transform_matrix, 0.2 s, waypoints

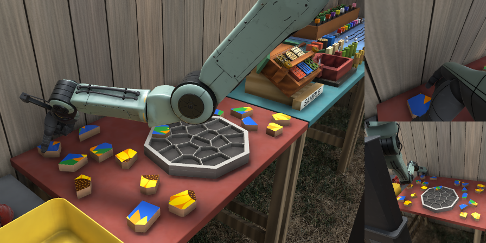R 792 183 54, 35 27 -90, 60 -80 0, 53, tips 19 6 149, 19 106 150, 8 52 90, -13 48 79. Base. Camera -101 667 606, 54 -70 -47, -79 -61 0
matrix: 0.716 0.601 0.355 0.792 0.539 -0.799 0.266 0.183 0.443 0.001 -0.896 0.054; gripper: 0.053; thumb: 0.019 0.006 0.149; index: 0.019 0.106 0.150; middle: 0.008 0.052 0.090; ring: -0.013 0.048 0.079
base: 0.000 0.000 0.000

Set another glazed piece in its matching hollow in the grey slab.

matrix: 0.714 0.601 0.359 0.794 0.537 -0.799 0.270 0.185 0.449 0.000 -0.894 0.054; thumb: 0.020 0.006 0.149; index: 0.019 0.105 0.150; ring: -0.013 0.049 0.080
